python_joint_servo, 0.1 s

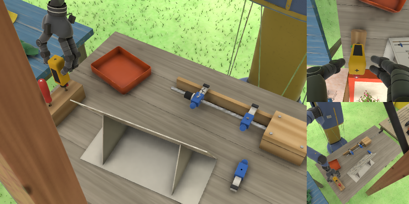R joints 108 44 -109 80 -68 4 28, 988 -395 207, 34 5 -94, -14 99 0, 70, tips 0 -47 175, 15 45 176, -15 45 176. Torso joints 681. Camera 1431 461 1043, -47 -44 -76, -65 76 -4
arm.servo_j([1.886, 0.774, -1.905, 1.391, -1.182, 0.075, 0.497])
arm.gripper.move(0.070)
arm.move_thumb(0.000, -0.047, 0.175)
arm.move_index(0.015, 0.045, 0.176)
arm.move_middle(-0.015, 0.045, 0.176)
torso.move(0.681)

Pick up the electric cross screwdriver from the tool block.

arm.servo_j([1.850, 0.777, -1.904, 1.391, -1.155, 0.055, 0.493])
arm.gripper.move(0.060)
arm.move_thumb(0.000, -0.042, 0.167)
arm.move_index(0.015, 0.040, 0.168)
arm.move_middle(-0.015, 0.040, 0.168)
